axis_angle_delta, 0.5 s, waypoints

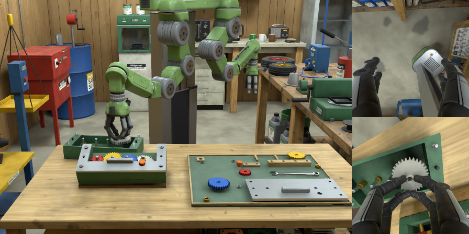R 148 -581 950, 2 -5 -100, 92 39 0, 12, tips 18 -14 146, 18 14 146, -18 5 143, -18 -6 143. L 70 467 944, 0 0 -100, 66 -76 0, 126, tips 18 74 147, 18 -74 147, -18 -74 147, -18 74 147. Base. Camera 1321 -1444 1498, -67 68 -31, 71 70 0

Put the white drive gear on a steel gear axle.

right position: 0.0 0.0 -3.7; rotation: -0.41 -0.86 -0.29 0.1; gripper: 0.0; thumb: 0.0 1.6 -0.7; index: 0.0 -2.3 -1.1; middle: 0.0 -1.4 -0.7; ring: 0.0 1.4 -0.8
left position: 0.0 0.0 0.0
